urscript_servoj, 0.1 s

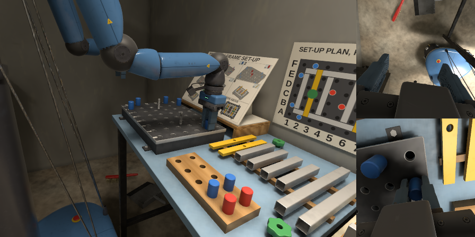R joints 9 15 79 0 -94 -6, 522 -283 67, 0 0 -100, -5 -100 0, 24. L joints 35 13 94 0 -107 -35, 433 464 132, 0 0 -100, 0 -100 0, 94. Torso joints 832. Base. Camera 35 -772 331, 54 77 -34, 83 -55 9
servoj([0.1499, 0.2571, 1.3866, -0.0036, -1.6430, -0.1040]) # right
rq_move(190) # right
servoj([0.6132, 0.2245, 1.6343, -0.0001, -1.8592, -0.6132]) # left
rq_move(0) # left
set_torso([0.832])
set_base([0.000, 0.000, 0.0000])

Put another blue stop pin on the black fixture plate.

servoj([0.1494, 0.2567, 1.3866, -0.0043, -1.6418, -0.1035]) # right
rq_move(161) # right
set_base([0.000, 0.000, 0.0001])
